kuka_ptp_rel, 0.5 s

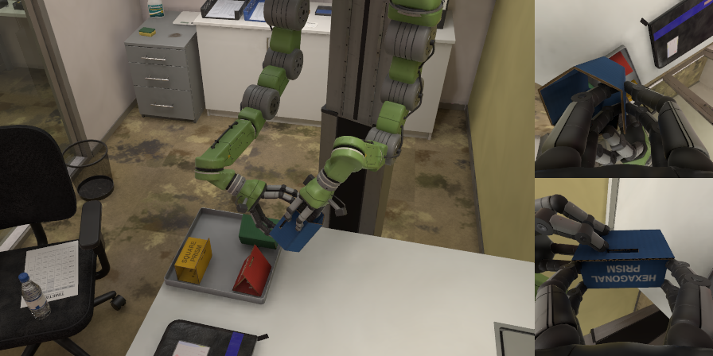R joints -6 8 49 32 102 -122 113, 506 63 257, -24 83 -50, 34 -41 -85, 113, tips 19 -65 147, 18 64 147, -18 64 147, -18 -65 147. L joints 2 -2 29 99 73 -133 -134, 533 113 282, 32 -39 -87, 92 -11 39, 0, tips 18 5 145, 18 -8 147, -18 -5 145, -18 8 146. Torso joints 833. Base. Camera 1363 602 1250, -63 -44 -64, -55 83 -2

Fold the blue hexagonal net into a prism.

R: PTP_REL {A1 -0.06, A2 1.66, A3 -1.01, A4 -1.00, A5 0.04, A6 0.00, A7 -0.48}
R: GRIP(98.1)
L: PTP_REL {A1 -0.12, A2 0.26, A3 -0.41, A4 0.24, A5 -0.09, A6 -0.03, A7 -2.62}
L: GRIP(0.4)
